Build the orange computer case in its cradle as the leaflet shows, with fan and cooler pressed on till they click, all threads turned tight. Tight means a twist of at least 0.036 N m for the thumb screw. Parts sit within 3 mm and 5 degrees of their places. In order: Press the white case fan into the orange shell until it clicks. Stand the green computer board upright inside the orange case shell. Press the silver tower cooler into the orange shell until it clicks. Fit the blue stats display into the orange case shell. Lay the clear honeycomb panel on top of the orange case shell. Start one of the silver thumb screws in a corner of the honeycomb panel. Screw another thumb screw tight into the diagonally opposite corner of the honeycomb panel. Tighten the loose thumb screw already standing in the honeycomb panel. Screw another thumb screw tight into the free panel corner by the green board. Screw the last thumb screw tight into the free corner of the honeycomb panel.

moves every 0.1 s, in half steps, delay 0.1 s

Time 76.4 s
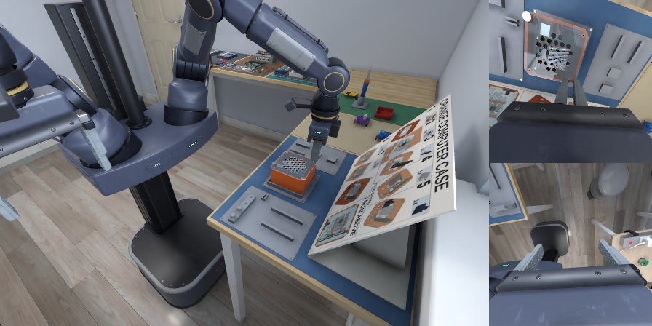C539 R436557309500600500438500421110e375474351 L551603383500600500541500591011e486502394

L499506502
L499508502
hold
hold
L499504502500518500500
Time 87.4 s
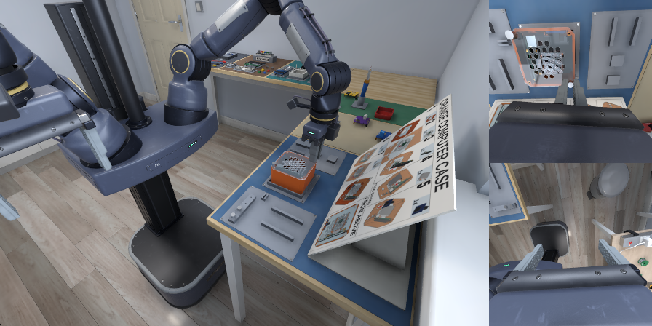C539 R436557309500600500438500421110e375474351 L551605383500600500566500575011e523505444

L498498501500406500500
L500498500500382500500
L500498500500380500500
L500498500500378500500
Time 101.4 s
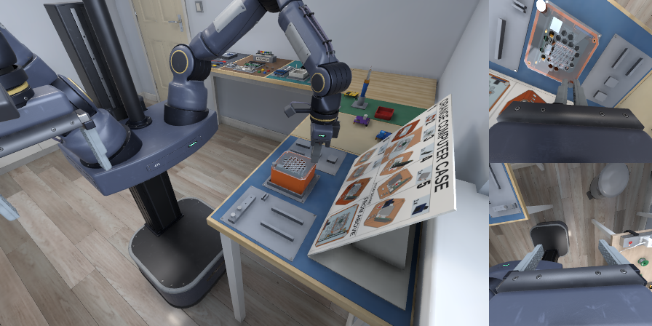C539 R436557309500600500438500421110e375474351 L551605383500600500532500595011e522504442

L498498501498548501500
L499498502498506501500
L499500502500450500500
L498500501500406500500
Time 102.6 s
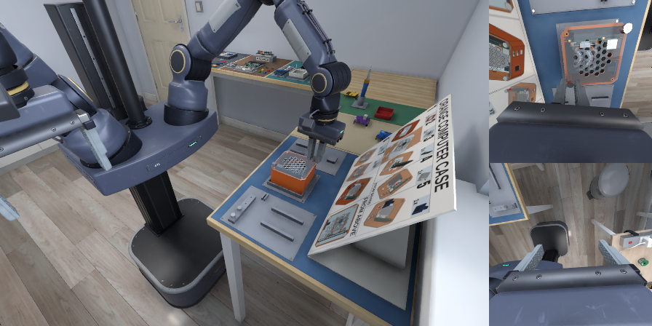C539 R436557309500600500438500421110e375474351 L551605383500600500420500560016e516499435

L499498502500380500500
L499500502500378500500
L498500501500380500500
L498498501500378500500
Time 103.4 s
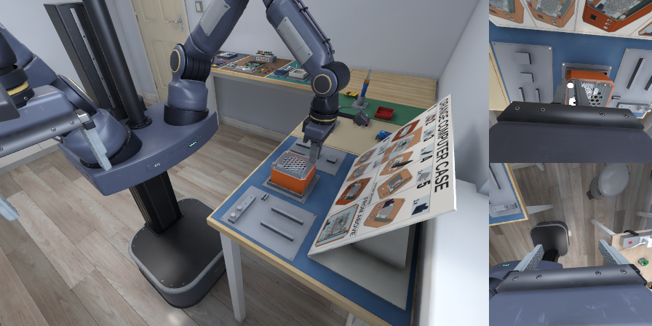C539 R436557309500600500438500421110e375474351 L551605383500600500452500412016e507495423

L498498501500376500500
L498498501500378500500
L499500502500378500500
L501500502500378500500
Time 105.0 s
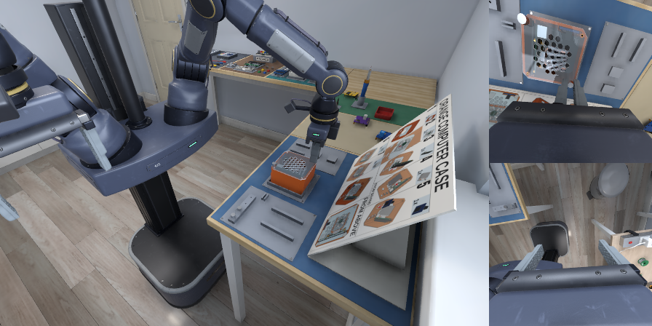C539 R436557309500600500438500421110e375474351 L551605383500600500543500590011e487503395

hold
L501500502500500500490
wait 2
L501500502499518498500
L501500502499540498500
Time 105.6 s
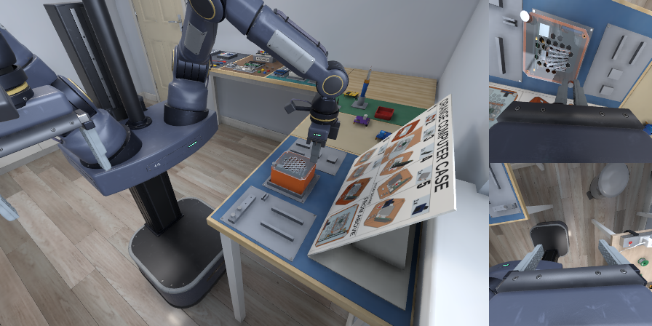C539 R436557309500600500438500421110e375474351 L551605383499600500542500591010e487503395

L501500502500574500500
L501500502500604500500
L499500502500620500500
L499500502498620501500
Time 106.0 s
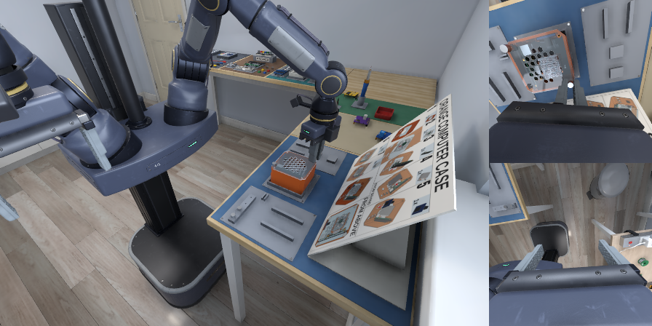C539 R436557309500600500438500421110e375474351 L551605383500600501585500553010e490500399

L501500502498620501500
L499500502498622501500
L499500502500622500500
L499500502500622500500
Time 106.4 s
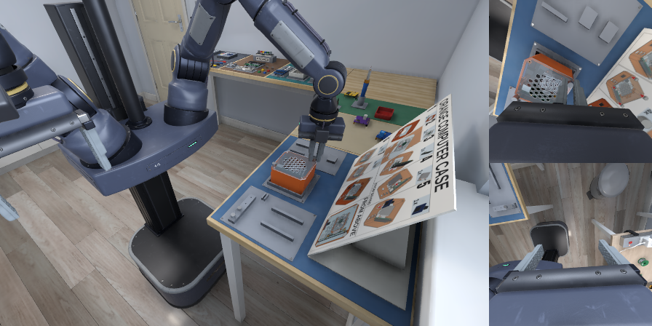C539 R436557309500600500438500421110e375474351 L551605383500600500596500472010e495496407

L498500501500620500500
L498500501500622500500
L498500501500620500500
L499500502498622501500
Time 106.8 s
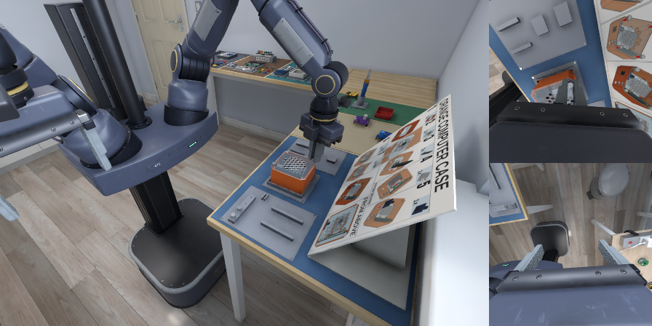C539 R436557309500600500438500421110e375474351 L551605383500600500542500409010e500495414

L499500502501622502500
L499500502501620502500
L498500501500622500500e523504527
L499500502500622500500
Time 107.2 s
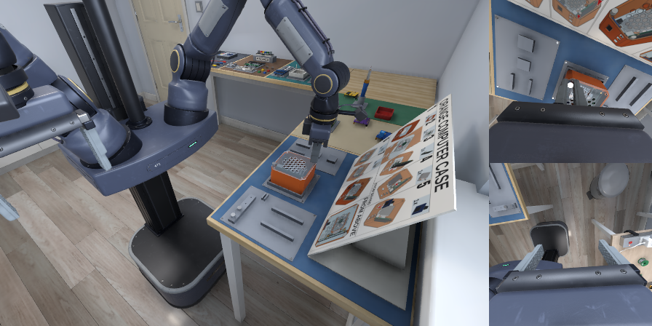C539 R436557309500600500438500421110e375474351 L551605383500600500459500409010e506495422

L499500502500622500500
L501500502500620500500
L501500502500622500500
L501500502500622500500
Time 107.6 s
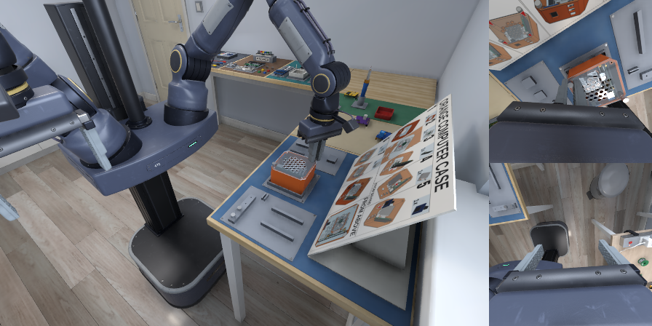C539 R436557309500600500438500421110e375474351 L551605383500600500404500472010e511496428

L499500502500620500500
L499500502500620500500
L499500502500620500500
L498500501498618501500
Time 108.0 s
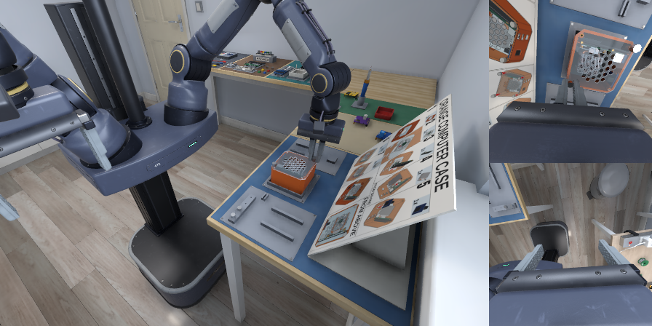C539 R436557309500600500438500421110e375474351 L551605383500600500416500554010e515498434

L500500500500622500500
L498500501500622500500
L498500501500606500500
L498500501498592501500
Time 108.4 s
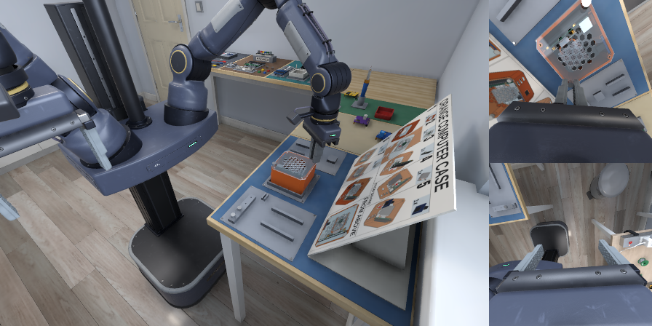C539 R436557309500600500438500421110e375474351 L551605383500600500484500599010e519501439

L499500502500570500500
L499500502500554500500
L499500502500536500500
L499498502500526500500
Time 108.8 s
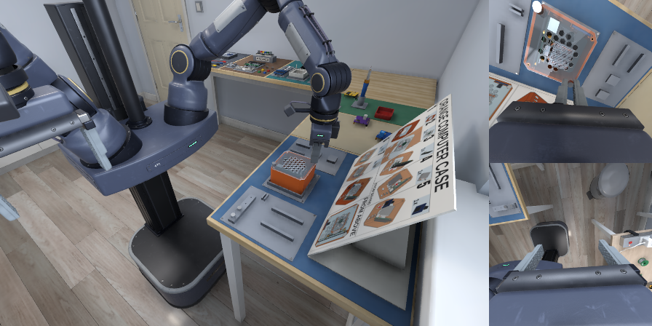C539 R436557309500600500438500421110e375474351 L551605383500600500530500595010e522504442

L499498502500520500500
L499500502500518500500
L499500502500516500500
L499498502500512500500
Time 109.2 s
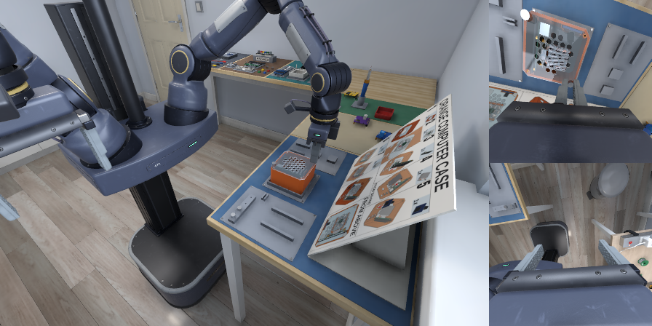C539 R436557309500600500438500421110e375474351 L551605383500600500543500590010e522504443

hold
hold
L501498502500502500510
L499498502500502500508
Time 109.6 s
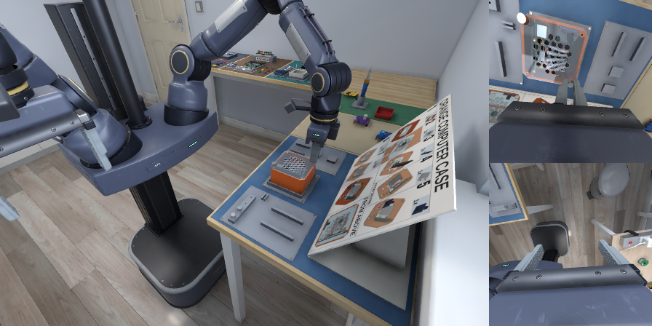C539 R436557309500600500438500421110e375474351 L551605383500600500546500589010e522505443

hold
hold
hold
L500500500
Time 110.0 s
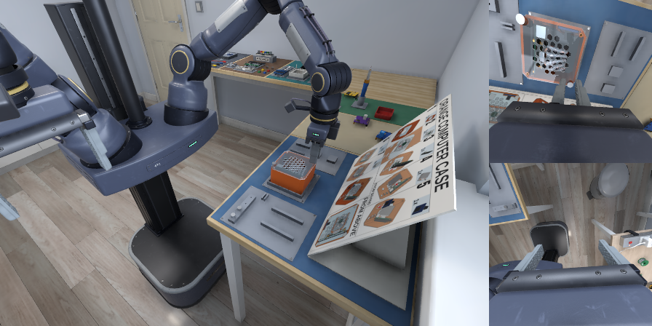C539 R436557309500600500438500421110e375474351 L551605383500600500547500588018e522505443

hold
hold
hold
L498484501
L496472501500494500500
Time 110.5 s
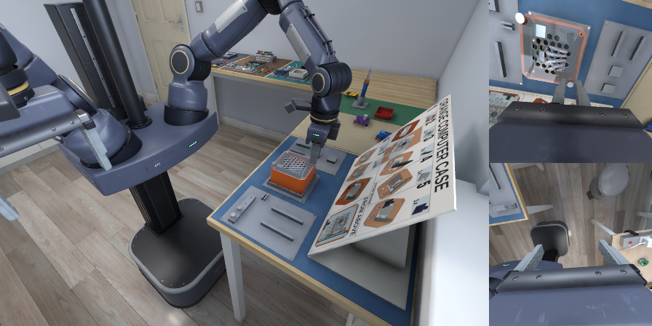C539 R436557309500600500438500421110e375474351 L551605383500600500547500588018e523505443

L494476500499472498500
L490488501500446500500
L485496498500420500500
L482498497500398500500
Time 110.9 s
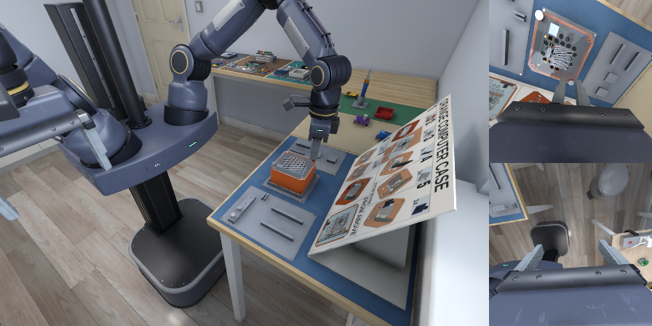C539 R436557309500600500438500421110e375474351 L550601383500600500522500597018e520502443

L478498496500390500500
L479498498500388500500
L479496498500386500500
L480496497500384500500
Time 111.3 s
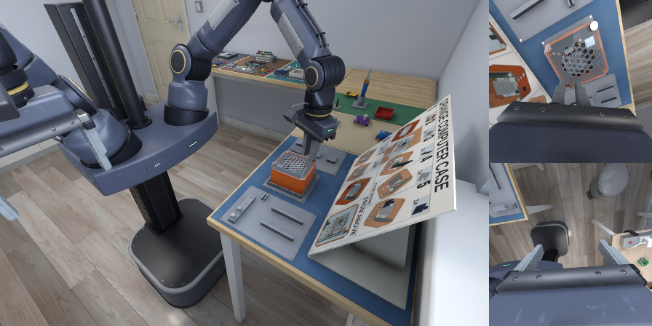C539 R436557309500600500438500421110e375474351 L546601382500600500447500585018e516497438

L479498498500386500500
L479498498500388500500
L479498498500384500500
L480498497500384500500
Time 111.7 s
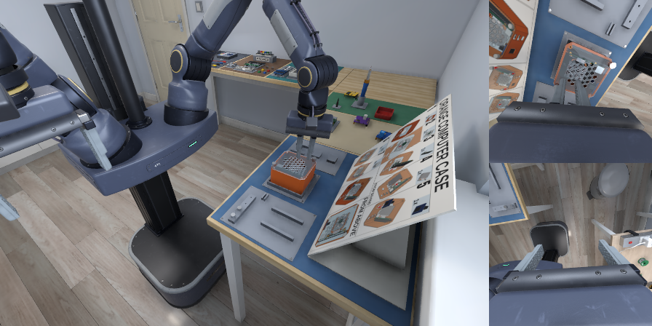C539 R436557309500600500438500421110e375474351 L542601381500600500402500521018e510493434

L480498497500384500500
L480498497500386500500
L479498498500384500500
L479498498500386500500
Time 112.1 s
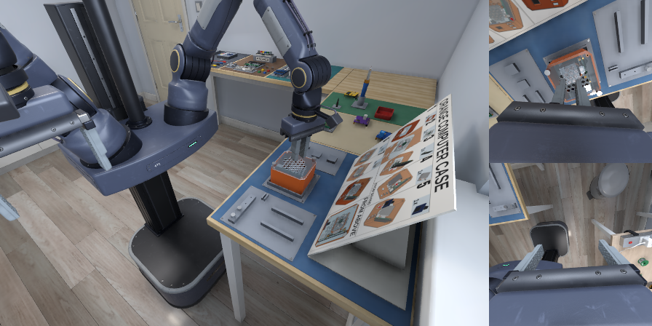C539 R436557309500600500438500421110e375474351 L538601380500600500418500442018e504490428

L480498497500388500500
L479500500500386500500
L479500498500386500500
L479498498500384500500e458494463
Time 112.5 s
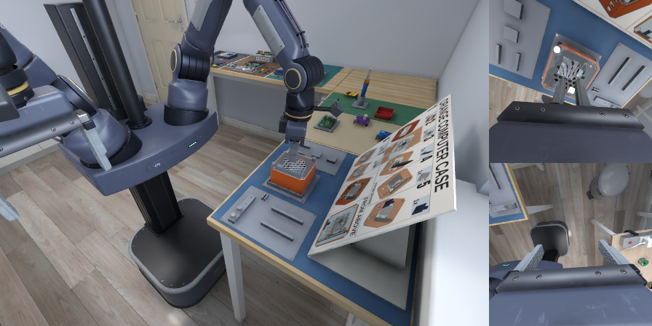C539 R436557309500600500438500421110e375474351 L534601380500600500484500401018e497488422

L480498497498384501500e455496461
L480498497500386500500e456498463
L479500498500386500500
L479500498500386500500
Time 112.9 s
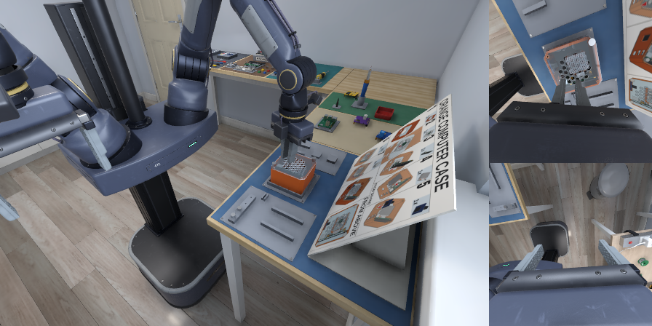C539 R436557309500600500438500421110e375474351 L530601379500600500562500421018e488486414

L479500500500384500500
L481498499500388500500
L481498499500388500500
L480500497500384500500
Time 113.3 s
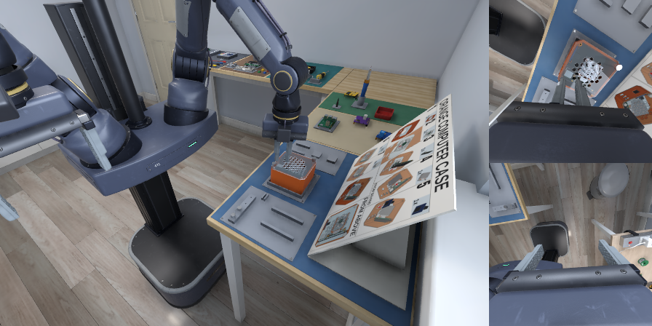C539 R436557309500600500438500421110e375474351 L526601378500600500600500490018e478487407

L480500497500386500500
L480500497500394500500
L484500501500412500500
L488504502500432500500
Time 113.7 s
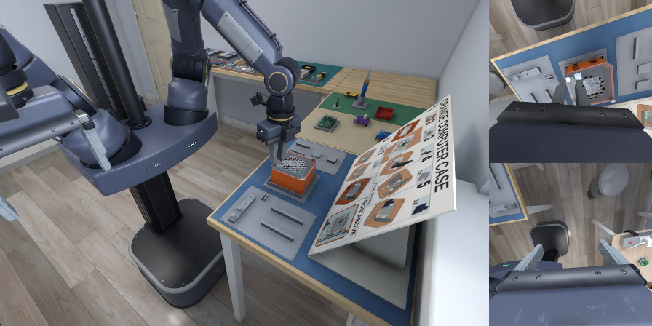C539 R436557309500600500438500421110e375474351 L522601377500600500577500563018e469490400

L494514502500462500500
L498524501500486500489
L499518502
L499508502
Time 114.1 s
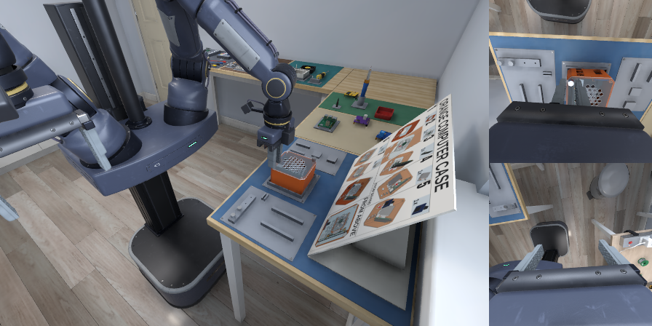C539 R436557309500600500438500421110e375474351 L521604377500600500560500580018e466493396

hold
hold
hold
hold
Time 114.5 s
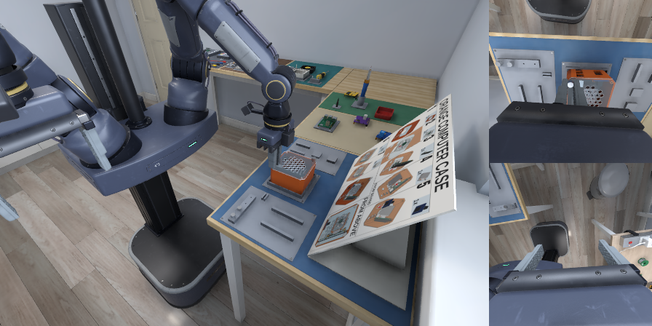C539 R436557309500600500438500421110e375474351 L521605377500600500561500580011e466493396

hold
L501498502500518500500
L501498502500540500500
L501498502500574500500
L501498504500604500500
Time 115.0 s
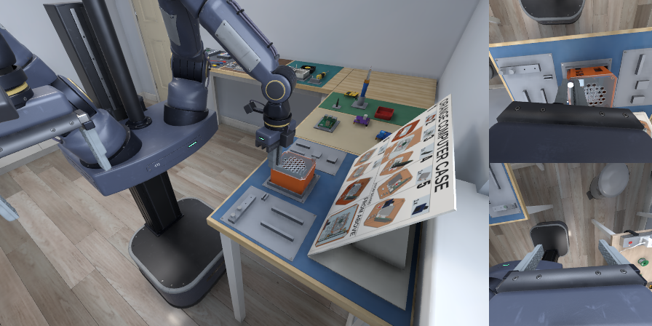C539 R436557309500600500438500421110e375474351 L521605377500600500574500567011e467492397

L499498502498620501500
L499498502498624501500
L499498502500622500500
L499498502500622500500
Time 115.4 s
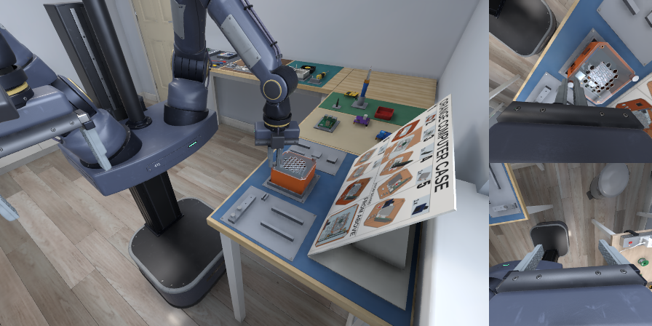C539 R436557309500600500438500421110e375474351 L521605377500600500599500489011e475488404

L501498502500622500500
L501498502498624501500
L501498502498626501500
L501498502500624500500
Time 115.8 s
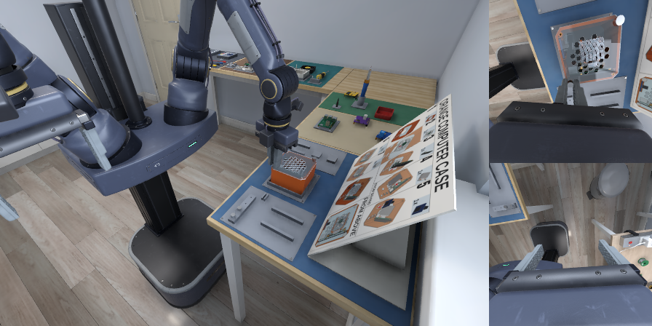C539 R436557309500600500438500421110e375474351 L521605377500600500556500417011e483486411

L501498502500624500500
L501498502500624500500
L501500502498624501500
L500500500498624501500
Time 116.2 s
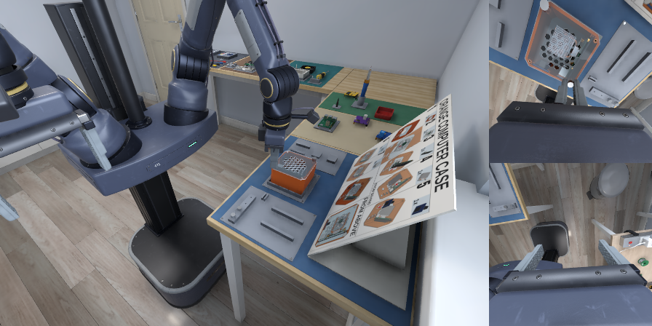C539 R436557309500600500438500421110e375474351 L521605377500600500471500404011e491486418

L500500500500624500500
L500500500500622500500
L501500502499624498500
L501500502498624501500
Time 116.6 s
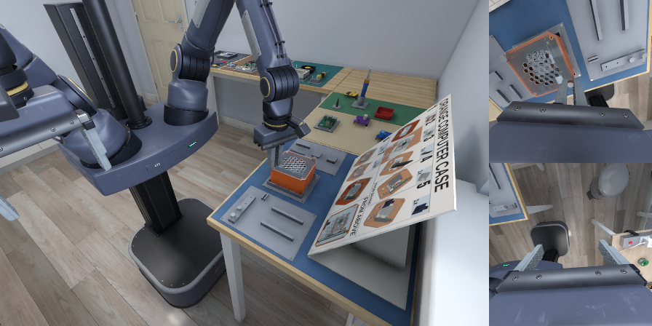C539 R436557309500600500438500421110e375474351 L521605377500600500408500461011e498488424

L500500500500622500500
L500500500500624500500
L498500501499626498500
L499500502500622500500
